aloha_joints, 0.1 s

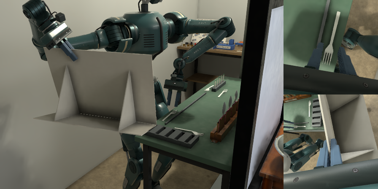R joints 118 108 -77 87 -64 114 -30, 259 -557 392, 37 46 -81, 48 -84 -26, 3. L joints 97 8 -131 128 43 -44 67, 265 -24 59, 12 -35 -93, -96 -28 -2, 32. Torso joints 412. Base. Camera 1196 -1065 623, -70 62 -34, 67 74 -1
[1.693, 0.147, -2.289, 2.236, 0.749, -0.767, 1.173, 0.29, 2.055, 1.884, -1.335, 1.524, -1.117, 1.996, -0.525, 0.03, 0.412, 0.000, 0.000, 0.000]

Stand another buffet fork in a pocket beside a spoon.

[1.701, 0.135, -2.297, 2.216, 0.784, -0.730, 1.139, 0.29, 2.057, 1.886, -1.334, 1.523, -1.112, 1.995, -0.525, 0.00, 0.412, 0.000, 0.000, 0.000]
